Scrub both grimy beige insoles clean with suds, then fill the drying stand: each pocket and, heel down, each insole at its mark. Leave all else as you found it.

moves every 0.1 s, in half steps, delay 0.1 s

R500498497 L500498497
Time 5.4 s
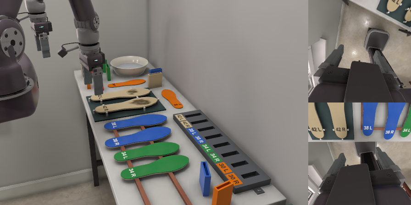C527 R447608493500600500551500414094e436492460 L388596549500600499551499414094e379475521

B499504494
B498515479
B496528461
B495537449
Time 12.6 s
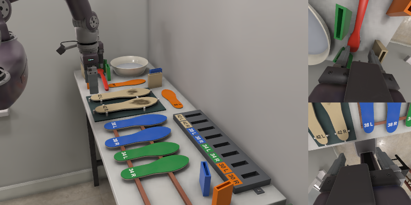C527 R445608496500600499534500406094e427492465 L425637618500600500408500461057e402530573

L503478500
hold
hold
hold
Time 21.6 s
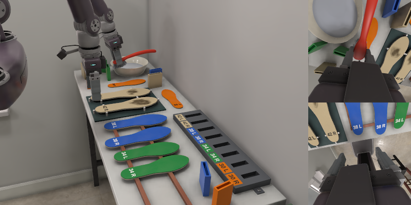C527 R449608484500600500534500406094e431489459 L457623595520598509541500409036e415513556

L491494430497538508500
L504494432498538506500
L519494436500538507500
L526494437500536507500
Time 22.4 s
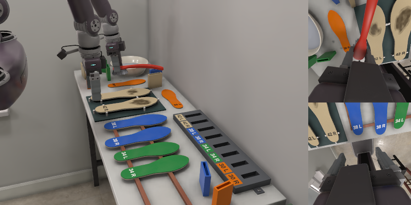C527 R449608484500600500534500406094e431489459 L461622568512599500487501401036e421508544

L529494439501536506500
L524502445501536506500
L520514455501536506500
L513532473501538506500
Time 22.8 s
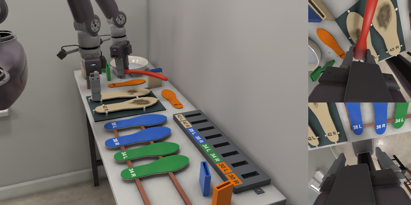C527 R449608484500600500534500406094e431489459 L468622556507600498461501408036e427508537

L504548488502536504500
L500554497503528502500
L498550499502520501500
R497498498 L497542498502512501500
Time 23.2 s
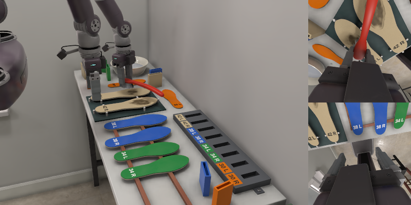C527 R449608484500600500534500406094e431489459 L470631552502600498439500421036e431517536

L497534498
L498518499
hold
L498502499
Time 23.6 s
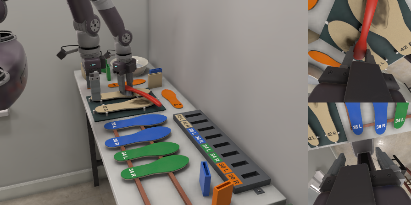C527 R449608484500600500534500406094e431489459 L469638552501600498435499424036e433523536

hold
L503502500
L524502511
L550500521498498496500
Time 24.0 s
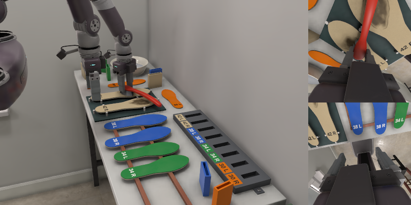C527 R449608484500600500534500406094e431489459 L469638552501600498435499424036e433523536

L562500525
L555500520
L511502506
L463502489
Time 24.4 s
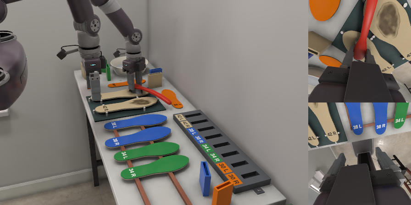C527 R449608484500600500534500406094e431489459 L480638557501600498435499424036e436530537

L433502482
L435502483
L479502501
L527502518499500502500
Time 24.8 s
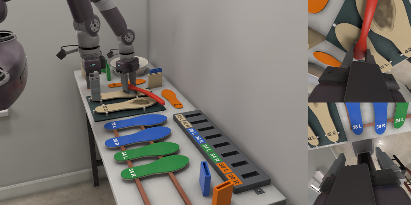C527 R449608484500600500534500406094e431489459 L472638555503600498435501424036e433524537

L555502527
L553500523
L511500506
L464500488
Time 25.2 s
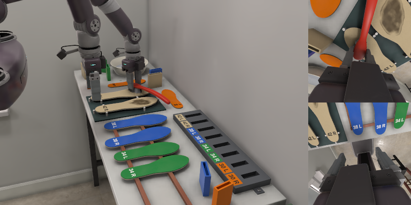C527 R449608484500600500534500406094e431489459 L479638560501600498435499424036e435531539

L435500476
L434502475
L458502483
hold
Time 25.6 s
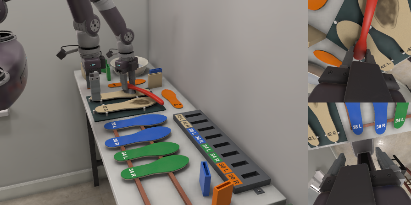C527 R449608484500600500534500406094e431489459 L470638557503600498435501424036e432524538

hold
hold
L499482492
Re498500499 L500466480e503466490
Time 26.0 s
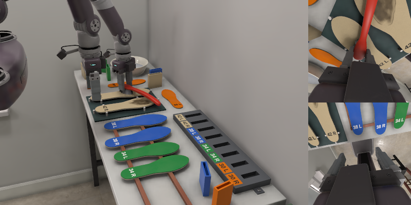C527 R449608484500600500534500406094e431489459 L469638556502600498435499424036e432523538

L509468452
L515486418
L520496402498502499500
L519500399
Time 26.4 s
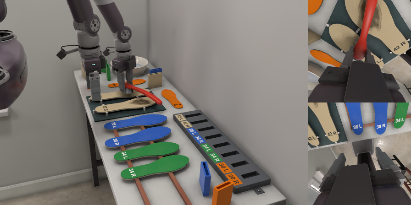C527 R449608484500600500534500406094e431489459 L470634547502600498435500424036e434517532

L516504414
L512508431498500499500
L506518459
L507524485
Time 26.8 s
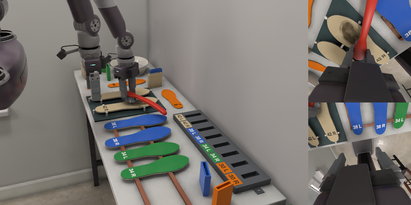C527 R449608484500600500534500406094e431489459 L474635529503600498435500424036e437517521

L527518508500500497500
L551504519
L563500523
L567500524
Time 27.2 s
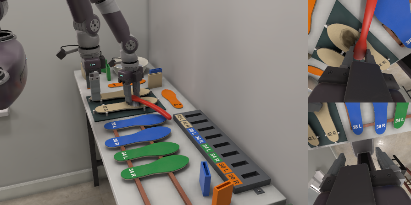C527 R449608484500600500534500406094e431489459 L480638529503600497435500424036e439523521

L566500523
L555500520
L509500504
L460500490
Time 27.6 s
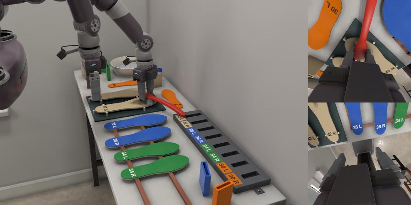C527 R449608484500600500534500406094e431489459 L493638534503600497434500424036e442533523

L432500480
L426502478
L427502480
L437502484
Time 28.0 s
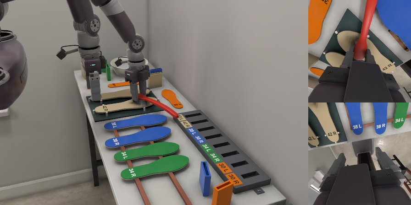C527 R449608484500600500534500406094e431489459 L485638531504600497435501424037e440525522

L482502501
L531502519
L560500531
L564500531
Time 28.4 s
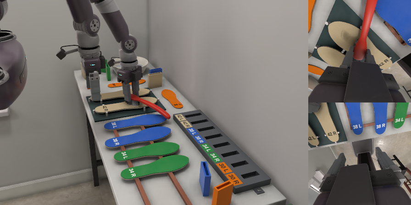C527 R449608483500600500534500406094e431489459 L477638530504600497435500424036e439523523

L565500530
L557500524
L512500507
L463500486
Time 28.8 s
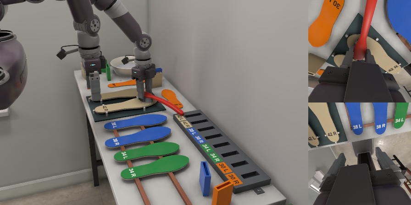C527 R449608484500600500534500406094e431489459 L492638537503600497434500425036e441532525

L435500476
L427500474
L427502474
L429500474
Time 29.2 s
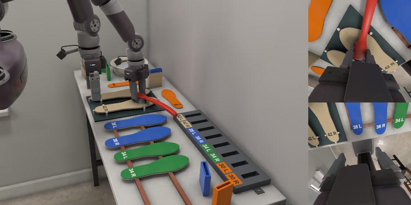C527 R449608484500600500534500406094e431489459 L482638533505600497435501424036e439524524

L431492475
L433480476
L440464477
L447456480
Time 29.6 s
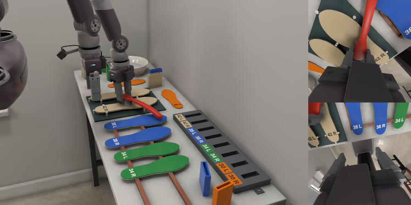C527 R449608484500600500534500406094e431489459 L468637528504600497435501424036e435516522

L461462485499500502500
L476474489
L489486494
hold
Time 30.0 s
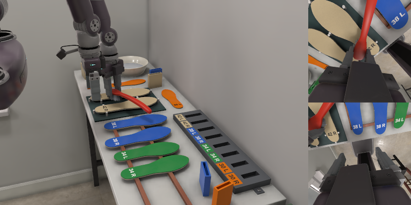C527 R449608484500600500534500406094e431489459 L459629525504600497435500424036e431507520

hold
hold
L490492523500504500500
L481486548500508500500
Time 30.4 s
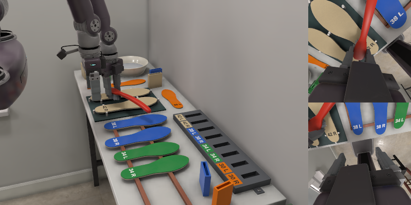C527 R449608484500600500534500406094e431489459 L459629525504600497435500424036e431507520

L473480575500510500500
L465478592501512498500
L462478599501514498500
L462478599502514501500
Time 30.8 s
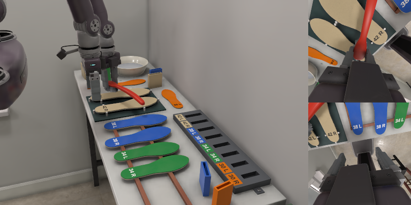C527 R449608484500600500534500406094e431489459 L454626539504600496429500429036e425504530

L463476598502514501500
L463476598502516501500
L463482600503516500500
L463492600503514500500
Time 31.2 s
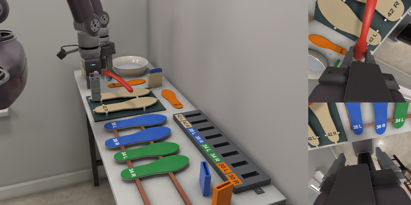C527 R449608484500600500534500406094e431489459 L446621560504600495422500437036e417502542

L463510598502514501500
L464524596502514501500
L465534594503514500500
L465538594503516500500
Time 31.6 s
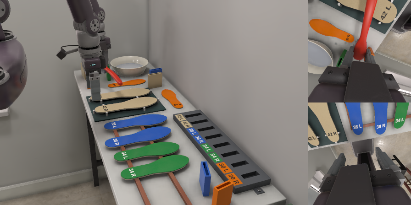C527 R449608484500600500534500406094e431489459 L439623581503600495416500446036e411508554

L464538593503516500500
L464538593503514500500
L465538594503514500500
L466538590503514500500
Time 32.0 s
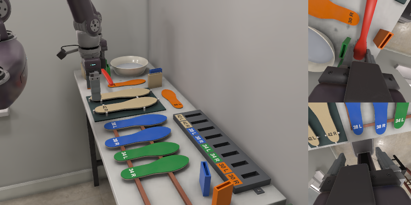C527 R449608484500600500534500406094e431489459 L432631601503600494410500456036e406520566

L472536572503512500500
L481534551503508500500
L489534527
L497530508
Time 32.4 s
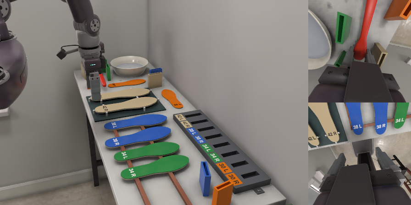C527 R449608484500600500534500406094e431489459 L426639616503600494407500463036e401535573

L498518499502500501500
hold
L500500497
hold
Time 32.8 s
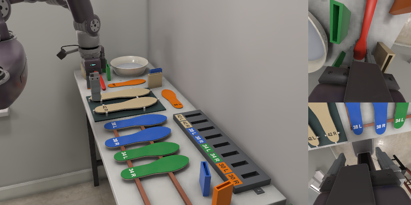C527 R449608484500600500534500406094e431489459 L426644618502600495407500464036e401540574

L500500497500500500512
hold
hold
hold
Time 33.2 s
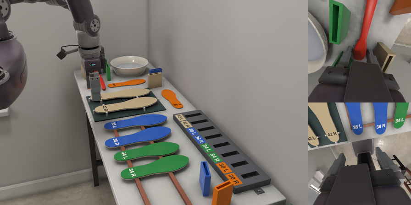C527 R449608484500600500534500406094e431489459 L426644618502600495407500464048e401541574

hold
L498470499501498498500
L500444497501494498489
L500438497498480499500
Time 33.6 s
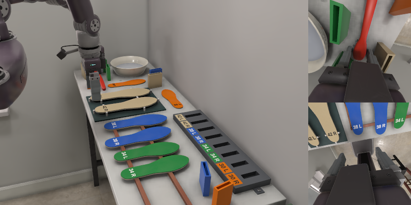C527 R449608484500600500534500406094e431489459 L426644618502600495407500464048e401539574

L499450494495468496500
L500456497495462496500
L500458497495462496500
L501458498495462496500
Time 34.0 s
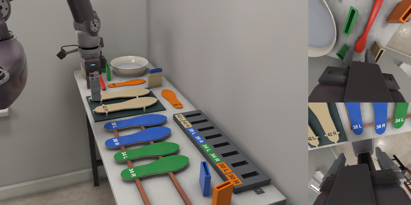C527 R449608484500600500534500406094e431489459 L426632618505600494416501446037e400529573

L501458496495462496500
L501458496495462496500
L500458497495462496500
L500458497496462495500
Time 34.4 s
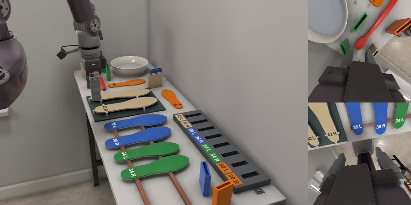C527 R449608484500600500534500406094e431489459 L426624618509599493432502427037e398522572

L498460496496462495500
L496458495496462495500
L496458492496462495500
L494460491496462495500
